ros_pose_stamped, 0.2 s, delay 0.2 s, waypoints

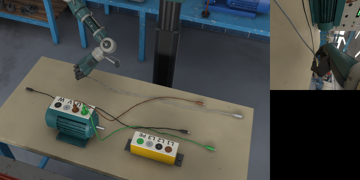R 432 -363 56, 0 -73 -68, 100 -5 5, 3, tips 17 34 106, 18 58 108, 6 45 64, -10 43 57, -22 42 52. Base. Camera 1405 207 1163, -64 -18 -75, -27 96 0
pose: {position: {x: 0.4317, y: -0.3632, z: 0.0561}, orientation: {x: 0.673, y: 0.622, z: -0.274, w: 0.293}}
gripper: {position: 0.0027}
thumb: {thumb_x: 0.0172, thumb_y: 0.0338, thumb_z: 0.1059}
index: {index_x: 0.0182, index_y: 0.0585, index_z: 0.1083}
middle: {middle_x: 0.0064, middle_y: 0.0445, middle_z: 0.0640}
ring: {ring_x: -0.0102, ring_y: 0.0427, ring_z: 0.0572}
little: {little_x: -0.0220, little_y: 0.0417, little_z: 0.0518}
base: {forward: 0.0000, left: 0.0000, turn_left: 0.000}

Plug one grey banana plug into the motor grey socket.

pose: {position: {x: 0.4754, y: -0.3498, z: 0.1037}, orientation: {x: 0.757, y: 0.584, z: -0.174, w: 0.236}}
gripper: {position: 0.0000}
thumb: {thumb_x: 0.0182, thumb_y: 0.0408, thumb_z: 0.1029}
index: {index_x: 0.0192, index_y: 0.0517, index_z: 0.1050}
middle: {middle_x: 0.0064, middle_y: 0.0455, middle_z: 0.0630}
ring: {ring_x: -0.0103, ring_y: 0.0430, ring_z: 0.0569}
little: {little_x: -0.0216, little_y: 0.0418, little_z: 0.0515}
base: {forward: -0.0008, left: -0.0008, turn_left: 0.000}
